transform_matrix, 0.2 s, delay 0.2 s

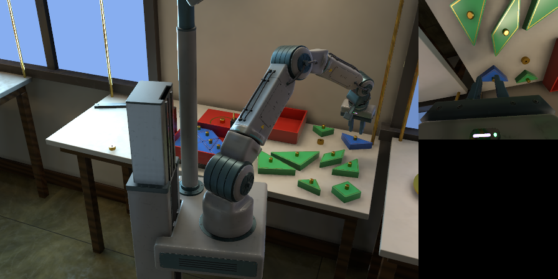R 488 532 120, 13 30 -94, -91 41 0, 28. Base. Camera 145 -1023 939, -12 86 -50, 99 14 0
matrix: -0.390 -0.911 0.135 0.488 -0.860 0.413 0.300 0.532 -0.329 0.001 -0.944 0.120; gripper: 0.028
base: 0.000 0.000 0.000

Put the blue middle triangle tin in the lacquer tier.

matrix: -0.266 -0.958 0.111 0.507 -0.884 0.288 0.368 0.611 -0.385 0.000 -0.923 0.086
